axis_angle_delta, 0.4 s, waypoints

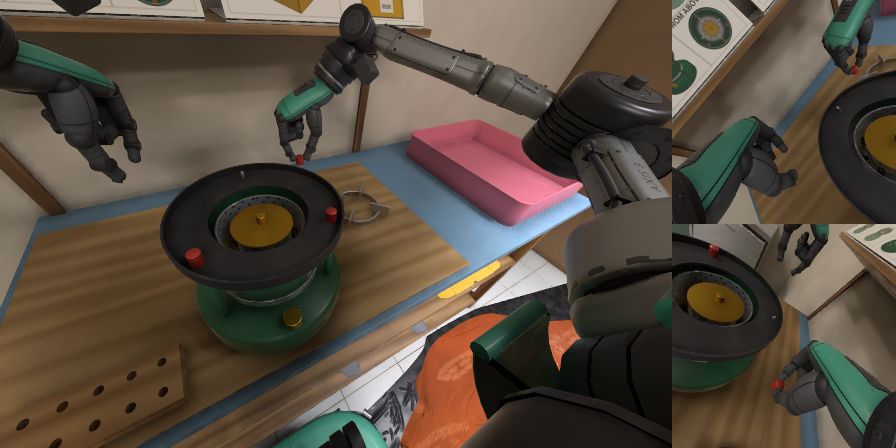R 553 -199 208, 1 0 -100, 26 96 0, 4, tips 15 33 124, 16 59 126, 7 45 63, -10 43 56, -22 42 51. L 499 57 276, 0 0 -100, -94 34 1, 17, tips 15 -25 124, 15 -69 126, 6 -43 74, -10 -40 66, -21 -39 60. Base. Head -29 37. Camera 141 -40 452, 60 -38 -70, -47 -88 7

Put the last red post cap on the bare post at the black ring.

right position: -3.1 7.6 6.2; rotation: 0.02 0.03 1.00 10.7; gripper: 0.0; thumb: 0.1 0.8 -0.2; index: 0.1 -0.8 -0.2; middle: 0.0 -0.1 0.1; ring: 0.0 -0.1 0.0; little: 0.0 0.0 0.0
left position: 0.0 0.0 0.0; thumb: 0.0 0.1 0.0; index: 0.0 0.0 0.0; middle: 0.0 0.0 0.0; little: 0.0 0.0 0.0
base: 0.0 0.0 0.0
